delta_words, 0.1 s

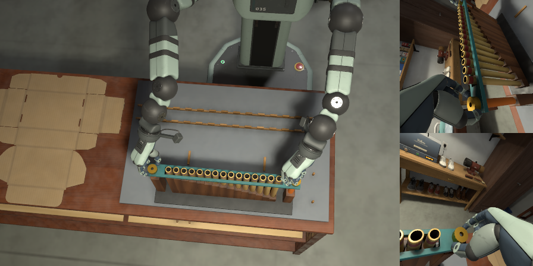R -213 1410 393, 21 95 -22, -73 0 -69, 19, tips 13 18 104, 13 62 106, 5 37 53, -8 36 48. L 203 1407 352, 19 93 -32, 85 1 52, 19, tips 14 -18 104, 12 -61 105, 5 -37 54, -9 -36 47. Base. Camera 1664, -5 94 33, 100 5 0

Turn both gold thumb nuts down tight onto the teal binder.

R down 1 near 1 tipaway 5 ccw 22 tipleft 7 open 2t500498500i500501500m500499507r500499503 L right 2 tipaway 6 ccw 22 tipleft 5 open 3t500502500i500499500m500500506r500502506 B500500500
